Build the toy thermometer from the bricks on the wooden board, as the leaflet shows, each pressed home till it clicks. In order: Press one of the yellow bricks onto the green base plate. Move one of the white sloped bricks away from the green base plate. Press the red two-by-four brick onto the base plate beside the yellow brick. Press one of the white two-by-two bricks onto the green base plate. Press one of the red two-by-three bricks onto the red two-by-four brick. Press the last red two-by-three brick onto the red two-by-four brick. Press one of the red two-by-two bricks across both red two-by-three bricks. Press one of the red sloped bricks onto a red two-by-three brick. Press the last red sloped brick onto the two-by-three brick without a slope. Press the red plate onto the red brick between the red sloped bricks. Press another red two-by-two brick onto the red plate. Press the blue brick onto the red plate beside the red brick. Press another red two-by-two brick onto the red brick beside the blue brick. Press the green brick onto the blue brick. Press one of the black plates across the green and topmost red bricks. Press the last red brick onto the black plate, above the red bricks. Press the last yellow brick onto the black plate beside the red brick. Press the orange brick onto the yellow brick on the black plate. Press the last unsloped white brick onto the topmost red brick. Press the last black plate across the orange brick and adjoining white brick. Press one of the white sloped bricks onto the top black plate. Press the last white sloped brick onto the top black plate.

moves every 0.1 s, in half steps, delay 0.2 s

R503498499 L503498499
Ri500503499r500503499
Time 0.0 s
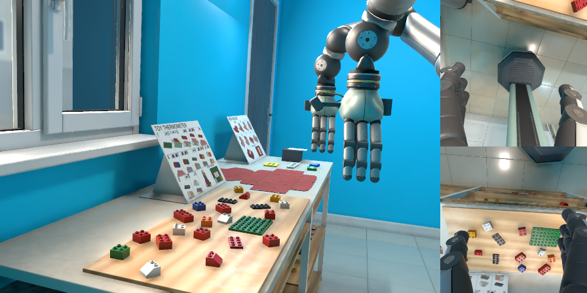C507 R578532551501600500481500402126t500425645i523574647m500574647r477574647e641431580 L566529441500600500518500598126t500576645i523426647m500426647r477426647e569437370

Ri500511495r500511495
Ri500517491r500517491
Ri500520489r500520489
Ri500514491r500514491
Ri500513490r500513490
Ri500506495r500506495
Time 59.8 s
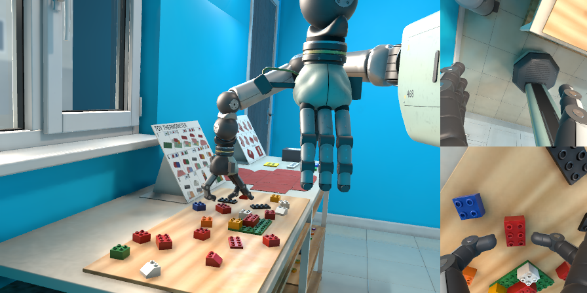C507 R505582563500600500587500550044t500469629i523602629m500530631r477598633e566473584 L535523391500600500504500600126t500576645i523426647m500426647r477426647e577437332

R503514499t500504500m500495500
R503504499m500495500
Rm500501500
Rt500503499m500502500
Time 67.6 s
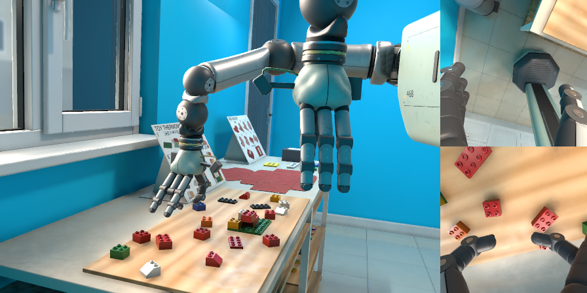C507 R482570491500600501439501421044t500468629i523603629m500530631r477602629e538471532 L535523391500600500504500600126t500576645i523426647m500426647r477426647e577438332

R465524474499550502500
R478524484499536502500
R489518494499520502500
R497510501499510502500e506512475
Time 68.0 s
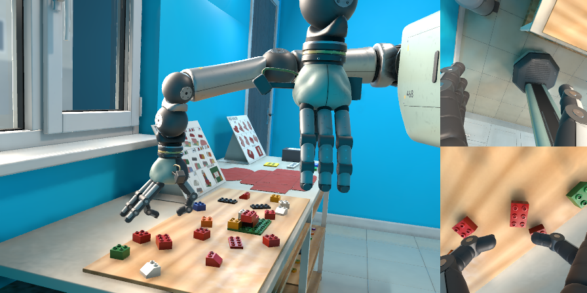C507 R472575483501600500409501458044t500468629i523603629m500530631r477602629e537480510 L535523391500600500504500600126t500576645i523426647m500426647r477426647e577437332

Re500498500
hold
hold
hold
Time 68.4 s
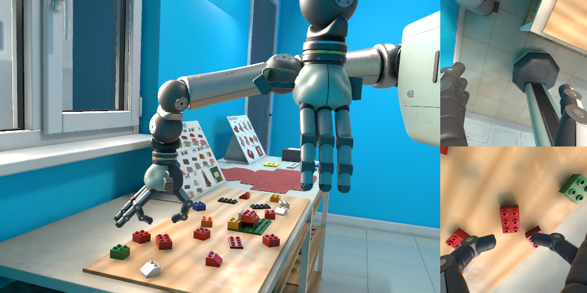C507 R470578482500600500405500467044t500468629i523603629m500530631r477602629e538483503 L535523391500600500504500600126t500576645i523426647m500426647r477426647e577437332

hold
R509498505
R511496506
hold
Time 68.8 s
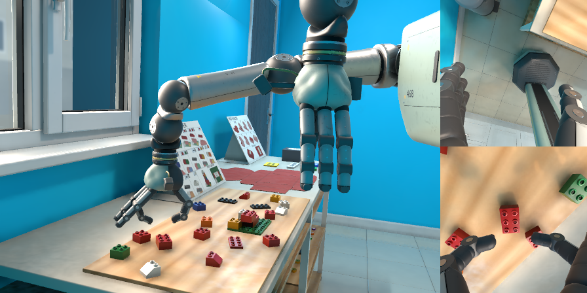C507 R470578482500600500406500467044t500468629i523603629m500530631r477602629e538483503 L535523391500600500504500600126t500576645i523426647m500426647r477426647e577437332

hold
hold
R509522503
R513542506t500503500m500498500
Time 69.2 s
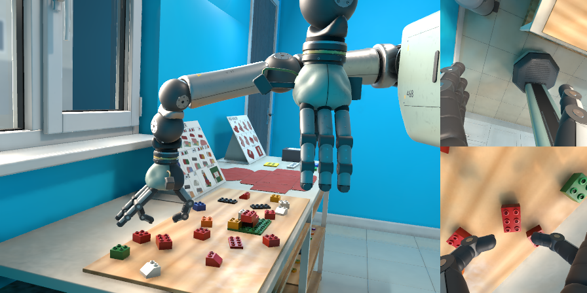C507 R470578483500600500406500467044t500468629i523603629m500530631r477602629e538482506 L535523391500600500504500600126t500576645i523426647m500426647r477426647e577437332

R509544505t500506500m500495500
R505534504t500506500m500495500
R506522500t500505500m500495500
R506512502m500495500
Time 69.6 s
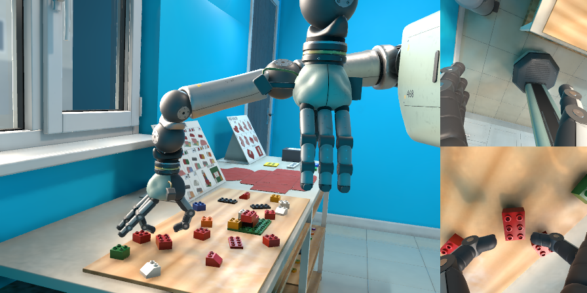C507 R471584483500600500406500467043t500469629i523603629m500529631r477602629e539487504 L535523391500600500504500600126t500576645i523426647m500426647r477426647e577437332

R506504502t500503500m500495500
Rm500495500
Rt500503500m500501500
Rt500499500m500499500
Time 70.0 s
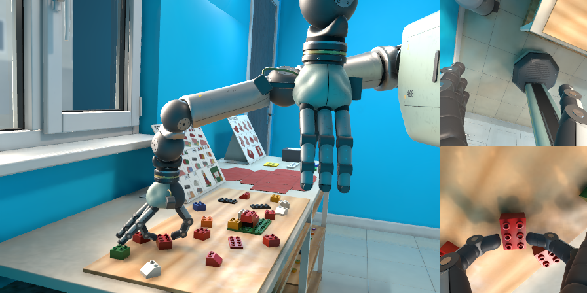C507 R471589483500600500406500467031t500474629i523603629m500523631r477602629e540491500 L535523391500600500504500600126t500576645i523426647m500426647r477426647e577437332

Rt500506497i500498501m500488494r500497502
Rt500513492i500496504m500476486r500495505
Rt500519488i500494505m500470479r500494505
Rt500519489i500494505m500472481r500494505
R507492504t500520489i500494505m500470481r500494505
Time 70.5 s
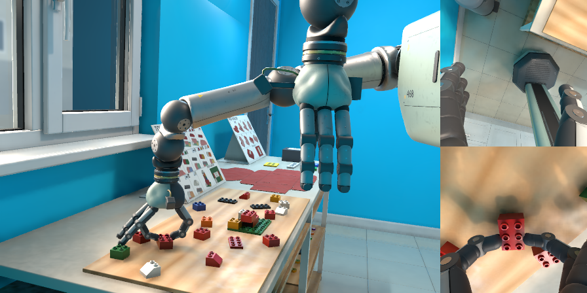C507 R471589483500600500406500467026t500476629i523600631m500519630r477600631e540491500 L535523391500600500504500600126t500576645i523426647m500426647r477426647e577437332

R507488504i500494505r500493505
R505480504t500520488i500493505m500470480r500493505e493478521
R508472503500498500500e491470528
R512464508500492500500r500495503e490468537
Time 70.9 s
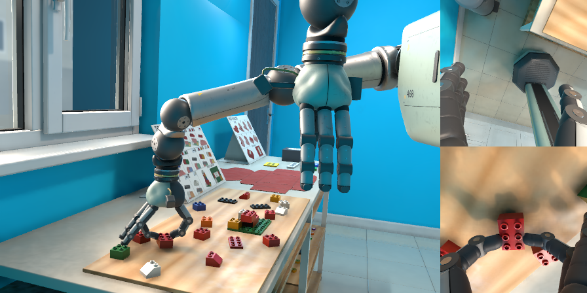C507 R471588483500600500406500467025t500477629i523595635m500519630r477595636e540490501 L535523391500600500504500600126t500576645i523426647m500426647r477426647e577437332

R517462512500484500500i500497502r500496502
R530458525500470500500i500497502
R543456535500456500500i500497502r500496502
R553458545501442498500i500498501r500495502
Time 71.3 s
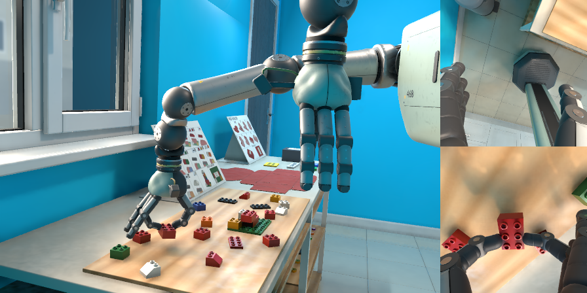C507 R472581484500600500408500461025t500476630i523589640m500519630r477587641e537482511 L535523391500600500504500600126t500576645i523426647m500426647r477426647e577437332

R558466549501432498500
R561474550501428498500r500496502
R561478550501426498500i500499501r500496502
R561482552501428498500
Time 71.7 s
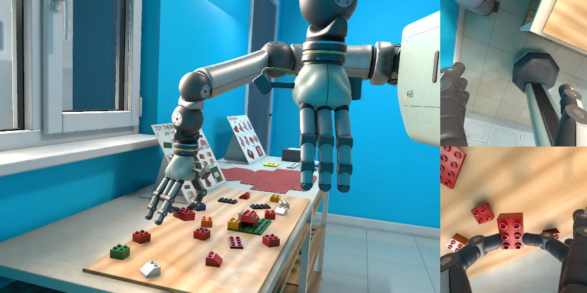C507 R481573491499600500427500432025t500476630i523586642m500519630r477582643e538470534 L535523391500600500504500600126t500576645i523426647m500426647r477426647e577437332

R561484552501430498500
R563488552501428498500i500503498
R561490552501428498500
R561494552501428498500
